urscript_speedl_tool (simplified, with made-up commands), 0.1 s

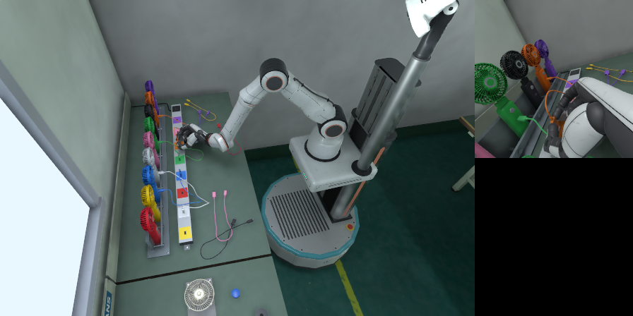R -326 1088 1008, -85 51 -14, -19 -4 98, 1, tips 24 51 154, 26 82 156, 9 64 89, -14 61 80, -32 59 72. Base. Camera 1137, -1 77 64, 100 1 0

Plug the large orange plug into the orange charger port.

speedl(in_tool([0.002, -0.006, 0.005, 0.00, 0.00, 0.00]), a=5)
rq_move(255)
set_thumb([0.000, 0.000, 0.000])
set_index([0.000, 0.000, 0.000])
set_middle([0.000, 0.000, 0.000])
set_ring([0.000, 0.000, 0.000])
set_little([0.000, 0.000, 0.000])
set_base([0.000, 0.000, 0.00])
